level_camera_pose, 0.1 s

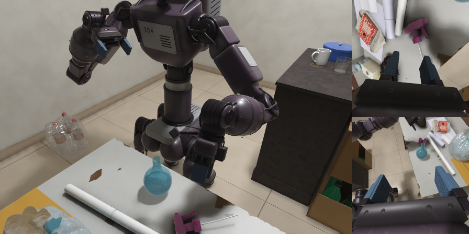R -219 280 878, 58 48 -66, -71 -12 -70, 94. L 71 490 461, -22 88 -41, 38 47 80, 45. Camera 663, 0 55 84, 100 0 0
R445570469558548434429488430094 L518622365478588459538547580045

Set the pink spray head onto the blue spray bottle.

R445570470558548434429488430094 L515630357503593464523534591041
